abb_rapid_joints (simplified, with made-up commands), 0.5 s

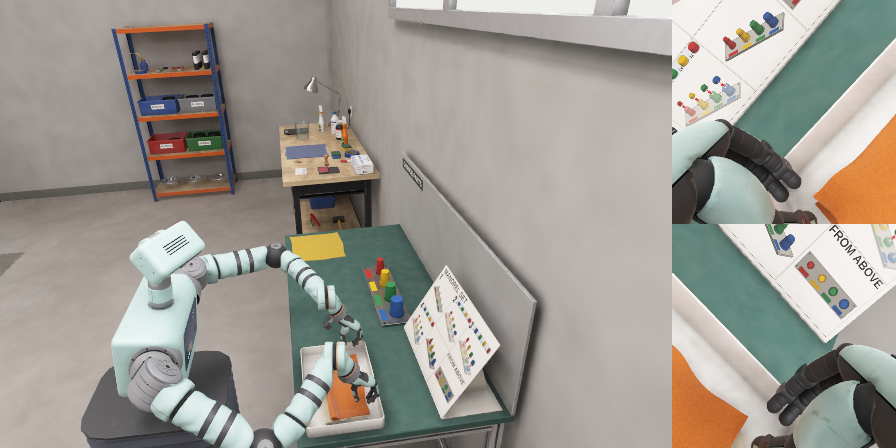R joints 59 33 -34 90 70 -109 80, 596 -140 79, -12 0 -99, 99 0 -12, 19, tips 12 24 105, 18 55 106, 3 55 106. L joints 85 45 -76 88 84 -83 92, 591 101 80, -15 0 -99, -99 0 15, 19, tips 13 -24 105, 18 -55 106, 3 -55 105. Torso joints 224. Base. Camera 457 -1069 1131, 8 89 -45, 99 -11 -4
T_ROB_R: MoveAbsJ [58.7,33.1,-33.8,90.2,69.6,-109.0,79.5], v10, fine, tool0;
T_ROB_R: g_MoveTo 19.0;
T_ROB_R: Set_thumb [12.3,23.5,104.7];
T_ROB_R: Set_index [17.7,55.0,105.5];
T_ROB_R: Set_middle [3.4,55.2,105.7];
T_ROB_L: MoveAbsJ [85.5,44.5,-76.0,88.4,84.0,-83.3,91.7], v10, fine, tool0;
T_ROB_L: g_MoveTo 18.5;
T_ROB_L: Set_thumb [12.9,-23.8,104.6];
T_ROB_L: Set_index [17.9,-55.0,105.6];
T_ROB_L: Set_middle [3.3,-54.8,105.4];
Set_torso [224.4];
Set_base [0.0,0.0,0.0];

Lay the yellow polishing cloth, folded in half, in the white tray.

T_ROB_R: MoveAbsJ [60.8,34.7,-32.5,92.9,74.3,-114.4,82.5], v80, fine, tool0;
T_ROB_R: Set_thumb [13.1,22.9,104.3];
T_ROB_R: Set_index [17.2,54.9,104.8];
T_ROB_R: Set_middle [3.2,55.9,105.8];
T_ROB_L: MoveAbsJ [87.5,47.5,-75.1,92.6,85.0,-85.4,94.0], v80, fine, tool0;
T_ROB_L: g_MoveTo 18.4;
T_ROB_L: Set_thumb [12.7,-23.1,104.5];
T_ROB_L: Set_index [17.6,-55.1,105.7];
T_ROB_L: Set_middle [3.3,-55.7,105.4];
Set_base [0.0,-0.1,0.0];
